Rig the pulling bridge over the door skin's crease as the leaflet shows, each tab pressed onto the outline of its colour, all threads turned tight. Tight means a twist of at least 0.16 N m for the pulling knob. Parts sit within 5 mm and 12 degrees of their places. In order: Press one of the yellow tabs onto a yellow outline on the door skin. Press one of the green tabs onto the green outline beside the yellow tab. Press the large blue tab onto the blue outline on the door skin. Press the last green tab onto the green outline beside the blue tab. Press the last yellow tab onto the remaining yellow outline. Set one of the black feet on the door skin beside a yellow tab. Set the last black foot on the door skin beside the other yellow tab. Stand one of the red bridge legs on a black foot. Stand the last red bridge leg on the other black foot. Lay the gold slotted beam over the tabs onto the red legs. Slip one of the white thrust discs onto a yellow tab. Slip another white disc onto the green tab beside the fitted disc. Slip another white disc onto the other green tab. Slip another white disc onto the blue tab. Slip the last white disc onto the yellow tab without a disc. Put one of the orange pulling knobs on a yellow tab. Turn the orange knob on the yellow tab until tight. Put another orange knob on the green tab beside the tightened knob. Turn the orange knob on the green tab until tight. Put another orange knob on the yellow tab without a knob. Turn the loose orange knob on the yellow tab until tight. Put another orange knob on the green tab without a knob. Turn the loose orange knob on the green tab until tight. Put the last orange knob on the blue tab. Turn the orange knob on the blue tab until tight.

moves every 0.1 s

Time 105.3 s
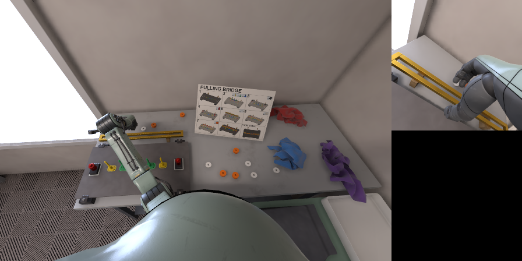C553 R416679387500600501494499600061t520516649i531595650m508596650r487549580e471651291 E510553

R532510527499500500500t500502500i500498500r500500499
R522507518t500500499i500499500r500499500
R512503510t500501500i500499500m500499500r500499500
R505501503r500500501
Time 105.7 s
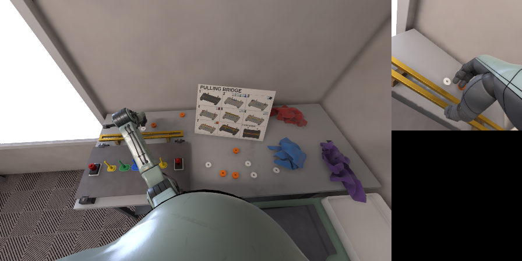C553 R425681394500600500494500600058t520517649i531594650m508595650r487548580e475651295 E510553

hold
hold
hold
R500508500500500499500m500501500
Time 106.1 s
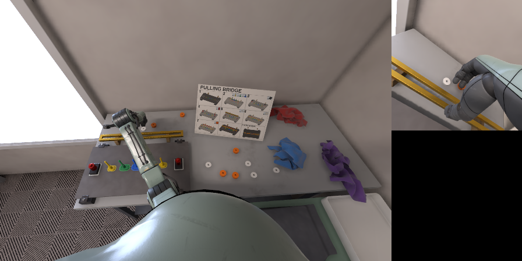C553 R425682394500600500494500600057t520518649i531594650m508594650r487548580e476651295 E510553

R500517500t500502500i500498500m500498500
R500522499t500505500i500495500m500495500
R501523499i500494500
R501519500t500505500i500494500m500495500
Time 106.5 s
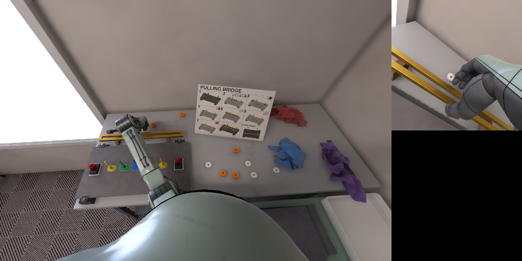C553 R425692394501600500494500600048t520522649i531589650m508590650r487548580e476652293 E510553

R500513500t499505500i500494500m500495500
R500506500i500494500m500495500
Rt500505500i500494500m500495500
R500500500t500501500i500499500m501495500
Rt500502499i500498499m500499499
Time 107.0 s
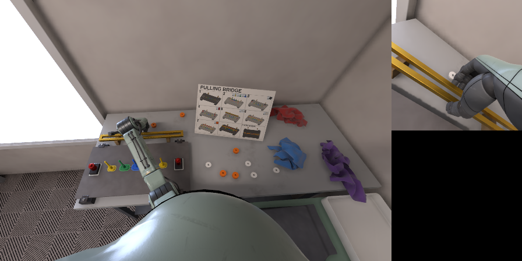C553 R425694394500600500494500600040t519525649i531584651m508584650r487548580e477653293 E510553

Rt501511497i499493498m500496498r500500498
Rt502521495i499489497m499492497r500500496
Rt502527493i498486497m500488496
Rr500500496
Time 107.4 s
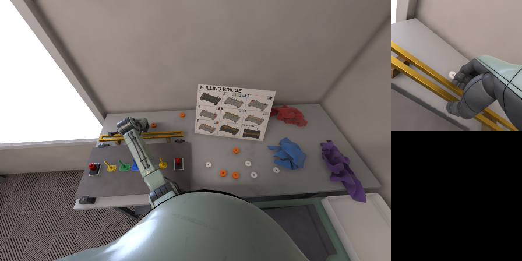C553 R425694394501600500494500600036t519528648i531583650m508583649r487548576e477653293 E510553

R500498500r500500497
R500493500r500500497
R500486500i499486496r500500497
R500476500
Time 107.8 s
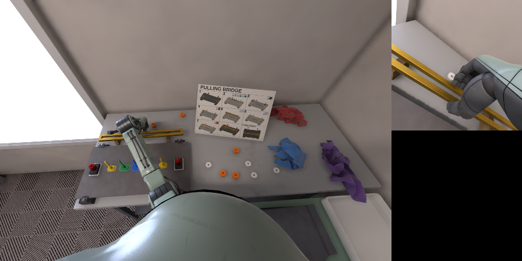C553 R425691393501600500494500600036t519528648i531583650m508583649r487548573e477653293 E510553

R500467499r500501497
R500461494
R501460487r500501497
R502464478
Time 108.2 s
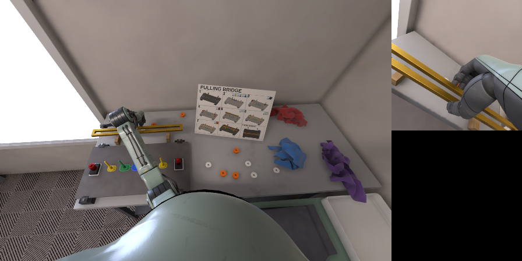C553 R425674390500600501494499600036t519527648i531582650m509583649r487550569e475651294 E510553

R502469471t503525493r500501498
R503475465500500499500
R503478462
R503481461500500500500r500501499
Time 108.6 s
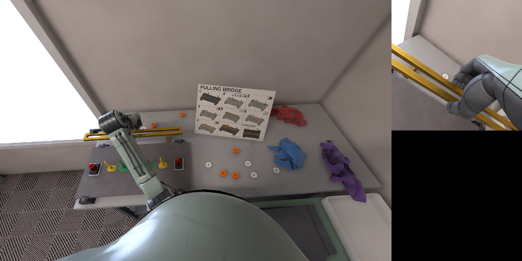C553 R426664374500600502494498600036t519528648i531582650m509583649r487550568e476655288 E510553

R503483461
R503486459500500499500
R503489458
R503495459
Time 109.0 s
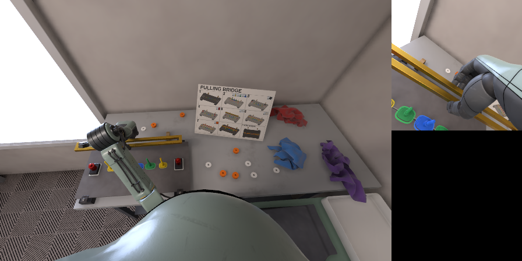C553 R427659356500600503494497600036t519528648i531582650m509583649r487551567e478659279 E510553

R503503463500500499500
R503514472
R502523483t504525493
R501523492
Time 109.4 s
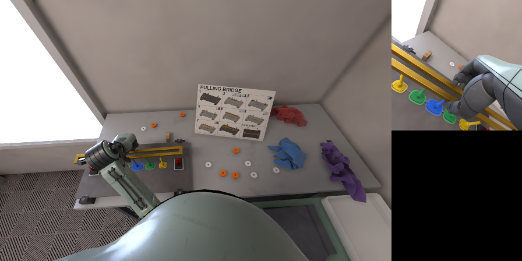C553 R428665346501600504494496600036t519528648i531582650m509583649r487551567e483663269 E510553

R501517498
R500508500
hold
R500498499
hold
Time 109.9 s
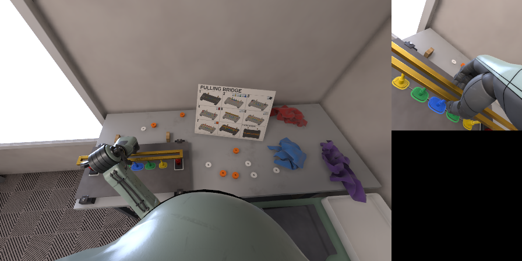C553 R428670345501600503494497600036t520528648i531583650m509583649r487551567e485664267 E510553

R501500500
R501505500501500501500
R501510499
R501513499501500501500
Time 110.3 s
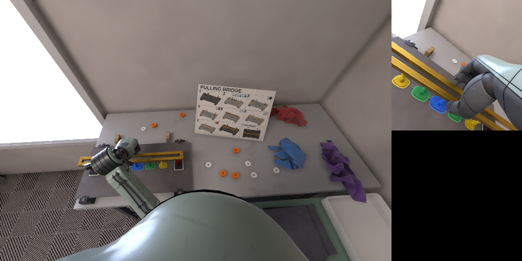C553 R428673345500600504494496600036t520528648i531583650m509583649r487551567e487664265 E510553

R500514499
R500513500
R501512500
R501510500
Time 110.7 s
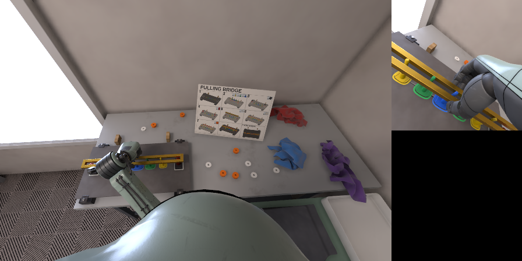C553 R428679345500600505494495600036t520528648i531583650m509583649r487551567e490665262 E510553

R500507499
R500505499
R500505500
R501503500
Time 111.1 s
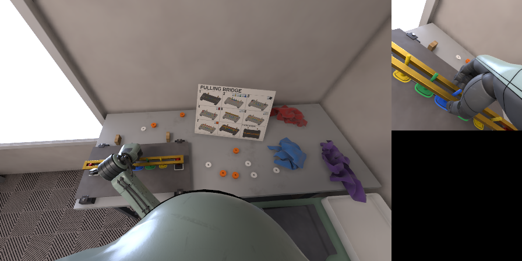C553 R428683345500600505494495600036t520528648i531583650m509583649r487551567e491666261 E510553

hold
hold
hold
hold
R500501500t501513497i499493498m499494498
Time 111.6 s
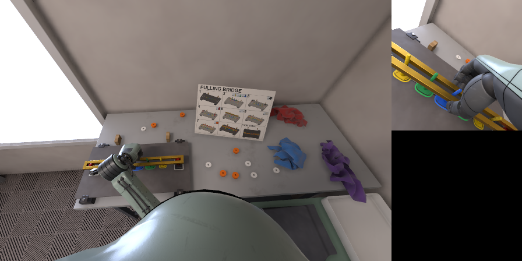C553 R428683345500600505494495600036t520528648i531583650m509583649r487551567e492666261 E510553

R500500500t500499500i500499500m500499500
Ri500501500m500501500
hold
Rt501500500i500501500m500501500
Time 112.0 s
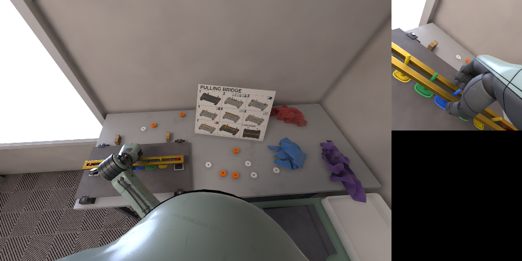C553 R428683345500600505494495600040t520525648i531584650m509585650r487551567e492666261 E510553

R500498499t500499500i500501500m500501500
R500491499t500496500i500505500m500505500r500500501
R500483500t499493500i499509500m500509500r500498506
R500475500t499495500m500507500
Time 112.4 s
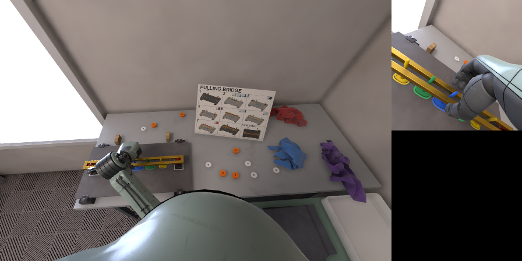C553 R428679345500600505494495600048t520522648i531589650m509590650r487551569e490665262 E510553

R500469500i500504500m500503500r500499506
R500474500r500499507
R500483500i500499500
R500491500r500499504
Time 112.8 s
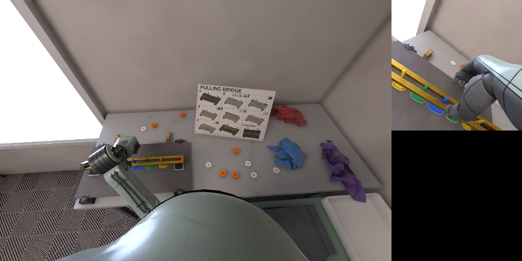C553 R428668345500600505494495600055t519519648i531593650m509593650r487549578e486664266 E510553

Rr500500502
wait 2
Rt500499500i500502500m499499500
Rt500493502i498510502m499489496
Rt500481502i495521502m498470476
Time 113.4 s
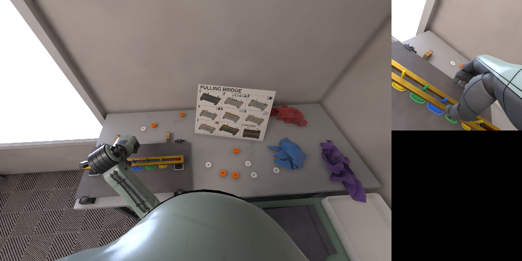C553 R428668345500600505494495600057t519517649i530596651m508590649r487549580e485664267 E510553

Rt501475500i493523500m499462452
Rt500478498i491519497m500475453
Rt500485497i493512496m501489469
Ri496506498m501499486
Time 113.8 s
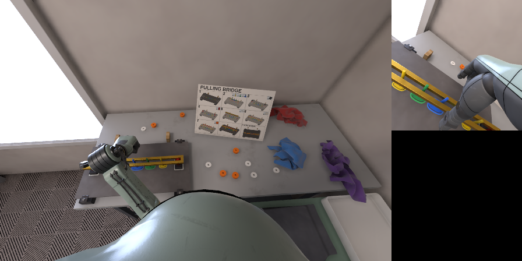C553 R428668345500600505494495600078t519490648i521621650m507553597r487549580e485664267 E510553

Rm501499493
Rm500500495
R500501505500499500500t500507501i500497501m500500498
R499502513500497500500t500511501i500494501
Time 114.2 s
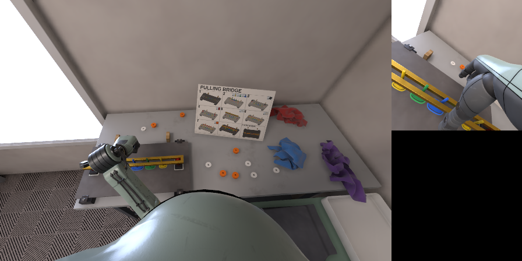C553 R428668346500600505493495600081t519489648i519624649m508552590r487549580e485664267 E510553

R498505525499494500500t500513501i500491501
R497509537498490500500t500511500i500490500
R496513547498487500500t500511500i500490500
R495516553499486500500t500510499i500490500
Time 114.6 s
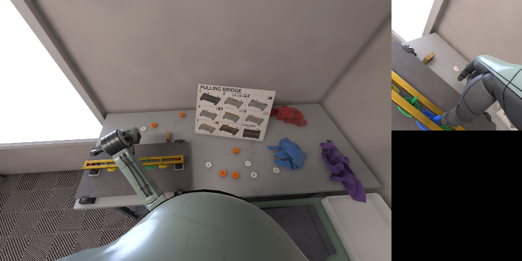C553 R427672361500600501479499598058t520504649i520611650m508553590r487549580e483661276 E510553

R495519554500486501500t500510495i500489499
R495521554500486501500t501511487i500489493
R495522552501486501500t502511482i501489487
R494523548501487501500t501506487i502491483
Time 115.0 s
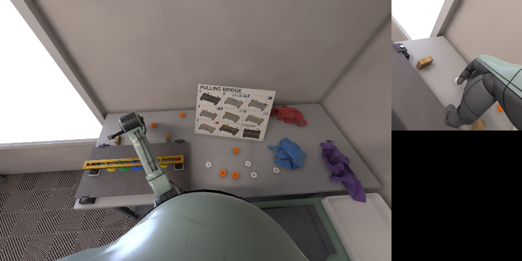C553 R424681385500600500458501591036t521519637i520596643m508553590r487549580e481655291 E510553

R495523544501488501500t501504492i502492488
R495520540501490501500t501503497i501497494
R495519537502491501500i500500501
R496518534502491501500t500506498i500498501m500500498r500500498
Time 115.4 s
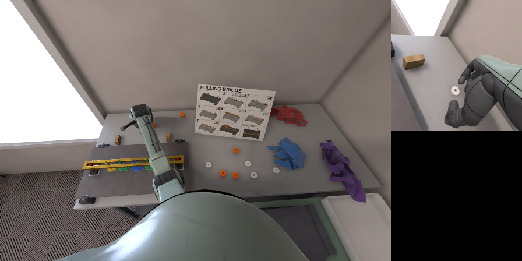C553 R422691404500600499443501582028t522524629i522589631m508553590r487549580e479646305 E510553

R496516531501491501500t500500499i501498499m500500499r500499500
R497512525501493500500t499500502i500498499r500500499
R498509516501496500500t500505499i501493496m500500497r500501497
R499505509502498501500t500499500i500500499m500500501r500500501
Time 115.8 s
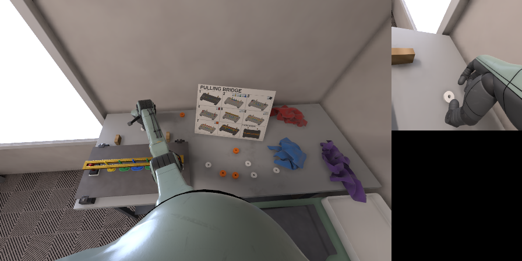C553 R421697414501600499435501576024t522526629i522586631m508553588r487549578e477636316 E510553

hold
hold
R500500500500500500500
hold
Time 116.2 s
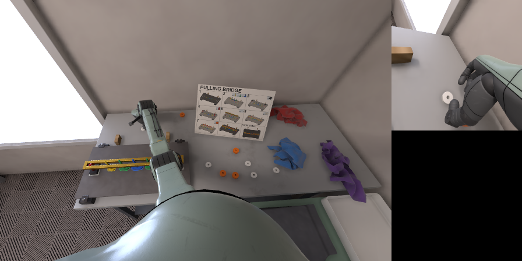C553 R421697416500600500434500575026t522525628i522587630m508553590r487548580e477636317 E510553

R500500500
R500504499
R500511499
R500517499t500501500
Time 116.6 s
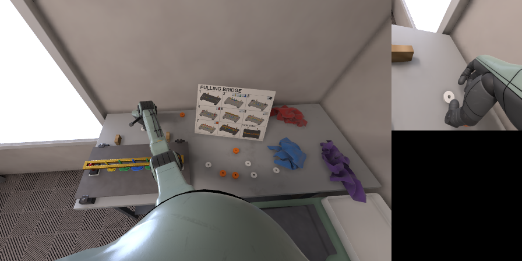C553 R421699415500600500434500575026t522525628i522587630m508553590r487548580e477636317 E510553

R500521499
R500520500
R501515500
R501510500
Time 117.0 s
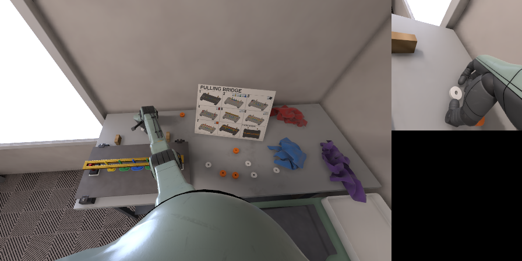C553 R421708415500600500434500575025t522526628i522587630m508553590r487548580e477635318 E510553

hold
hold
Rt501501500i500500501
Rt500505500i500496501
hold
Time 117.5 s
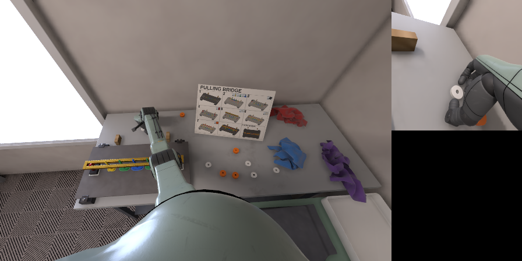C553 R421709416500600500434499575023t522527628i522586630m508553590r487548580e477634318 E510553

Rt500504500i500496500
Rt500502500i500495500
hold
Rt500502500i500496501
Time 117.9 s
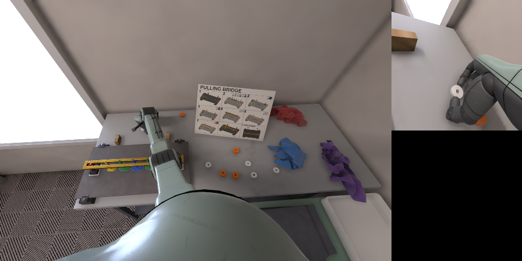C553 R421709415500600500434499575016t522531629i523580630m508553590r487548580e477634318 E510553

Rt500502500i500499501
Rt500499500i500499500m500500499r500500499
Rt500501499i500498499m500500496r500500497
Rr500500496
Rt501503499i501496499m500500496r500500496
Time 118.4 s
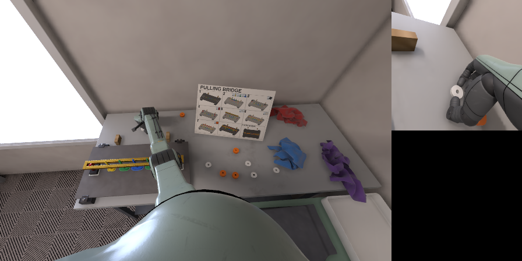C553 R421709415500600500434500575015t522532628i523579629m508553586r487548577e477634318 E510553

Rm500500496r500500496
Rm500500496r500500497
Rt500503500m500500496r500500497
Rm500500496r500501497
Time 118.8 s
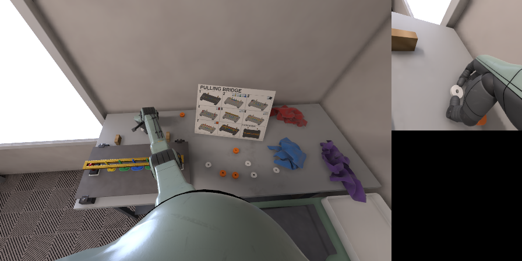C553 R421709415500600500434500575014t523533628i524578629m508553582r487548574e477634318 E510553

R500495500
R500489500
R499483500t500503498i500496499m500501499r500501498
R500480499
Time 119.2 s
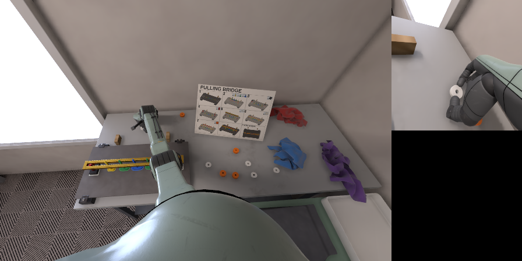C553 R421704415500600500434500575012t523534629i524577629m508553579r487549571e477636317 E510553

R503473496500501500500t500503499i500497500r500502499
R506466492499503500500t500499501i500502501m500499503r500500502
R509467485499504500500t500502502i500499502m500499511r500498510
R512472479500506499500t499503501i500497501m500499511r500498510
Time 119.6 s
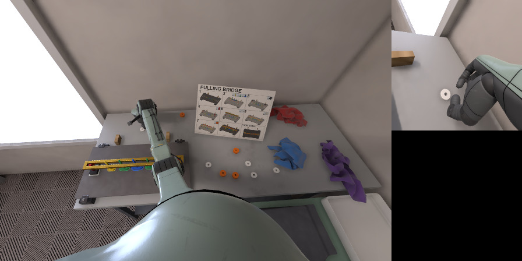C553 R423691411499600500437499578009t523535628i524576630m508552582r487549573e479641311 E510553

R514477477499506499500
R508486486499504500500t500504500i501495500
Rt500503500i500495500
R500502501i500495500
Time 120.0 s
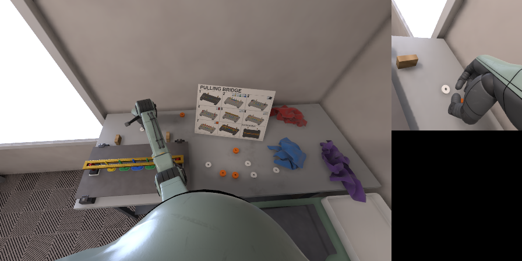C553 R427684405499600501442499582003t522539629i524571631m508552590r487549580e481646306 E510553

Rt500503500i500495500
Rt500504500i501495500
Rt500504500i501495500
R499502501t500498500i499506500
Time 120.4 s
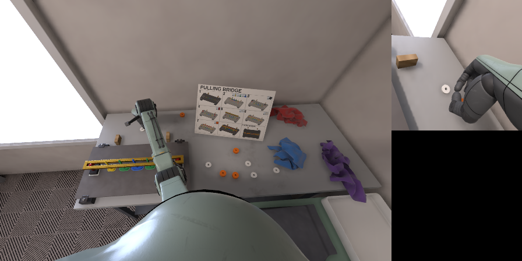C553 R427685405500600500442500582000t522543629i525565631m508552590r487549580e481646306 E510553

R495509506500501500500t500493500i498511500
R490516512t500490500i498514500
R486523517500501500500t500489501i498512500
R485524518500502500500t500489500i499512499
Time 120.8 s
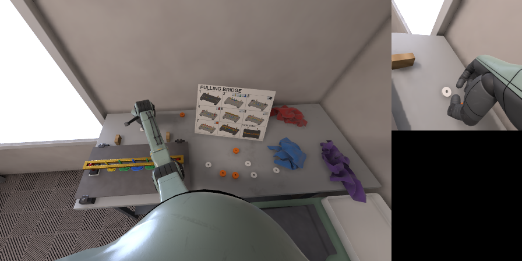C553 R423692410500600499443501582011t522535629i523578631m508552590r487549580e478642310 E510553

R489518513t500490499i499510499
R493510508t500494499
hold
hold
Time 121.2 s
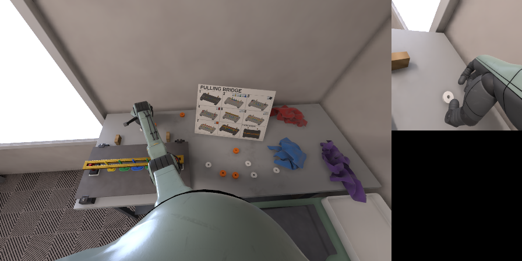C553 R419697414500600499444501583026t522525628i522588630m508552590r487549580e476638314 E510553

hold
hold
R500508501501501500500
R500516501i500499500
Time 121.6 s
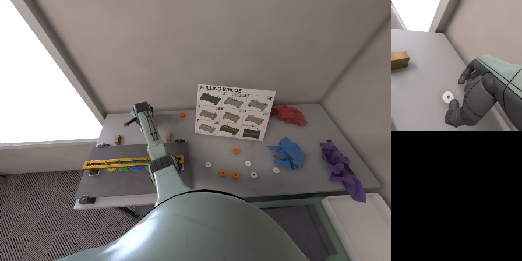C553 R419698414500600500445500583026t522525628i522588630m508552590r487549580e476638314 E510553

R500521500
R500521500
R500518500
R500512500
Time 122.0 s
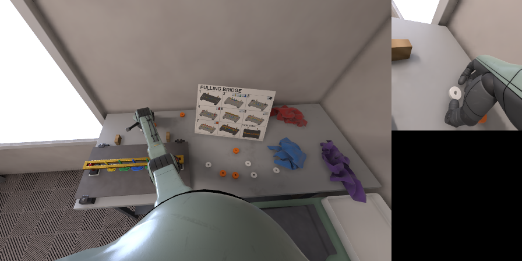C553 R419707414500600500445500583025t522525628i522587630m508552590r487549580e475637314 E510553

R500506500
hold
Ri500501501
Rt500502500i500499501
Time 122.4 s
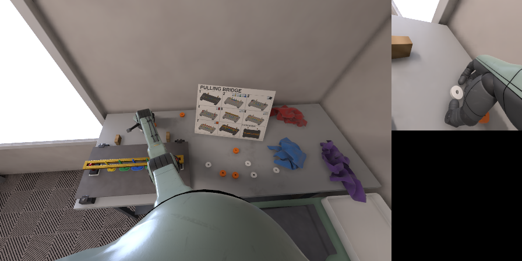C553 R419709415500600501445499584025t522525628i522587629m508552590r487549580e475637315 E510553

Rt500505500i500496501
hold
Rt500504500i500496500
Ri500495500
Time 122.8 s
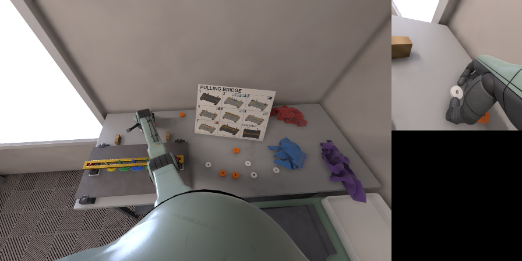C553 R419709415500600501445499584018t522530629i523582630m508552590r487549580e475637315 E510553

Rt500502500
Rt500502500i500496501
Rt500503500i500496501
Rt500499500i500500501
R501502499t500501499i500498499m500500497r500500498
Rt500502499m500499496r500500496
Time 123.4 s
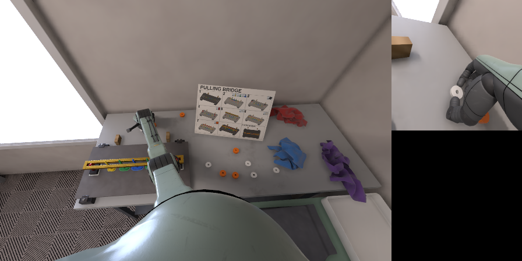C553 R419708415500600501445499584015t522531629i523579630m508552590r487549580e475637315 E510553

Rt501504499i501496499
Rm500500496r500500496
Rt500503499m500500496r500500497
Rm500500496r500500497
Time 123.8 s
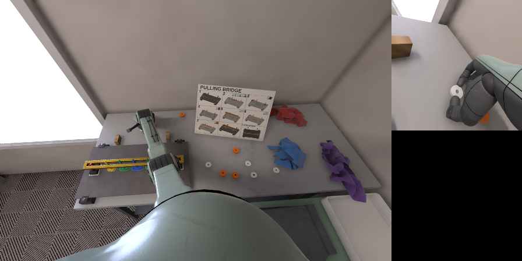C553 R419709415500600501445499584013t523533628i524578630m508552584r487549574e475637315 E510553

R500500500m500500496r500501497
R500495500
R500489500m500501497r500501497
R500483500
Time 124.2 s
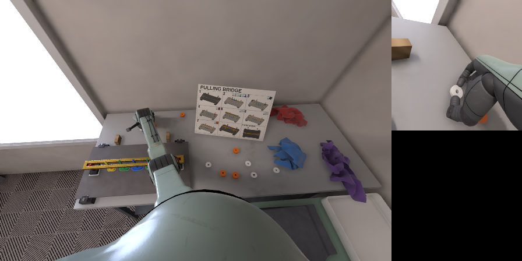C553 R419706414500600501445500584013t523533628i524578630m508552580r487550571e476638314 E510553

R501479499
R503472495500501500500
R506465490500502500500
R510467483500504500500
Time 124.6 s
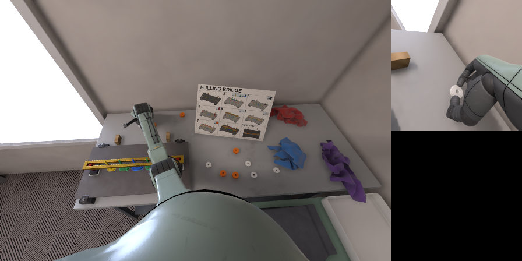C553 R420696413500600501446499584013t523534628i524578630m508553578r487550570e477641310 E510553

R514472478500505500500
R516475475499505500500
R518476471499506500500
R521477468499508499500
